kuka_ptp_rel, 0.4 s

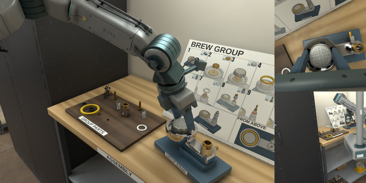R joints -43 63 -66 94 82 54 122, 693 39 107, 37 5 -93, 15 -99 0, 54. Torso joints 574. Camera 412 -429 468, 26 85 -45, 96 -29 0

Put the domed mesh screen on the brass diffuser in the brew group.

PTP_REL {A1 0.04, A2 0.07, A3 0.24, A4 0.20, A5 0.24, A6 -0.25, A7 -0.29}
GRIP(48.2)
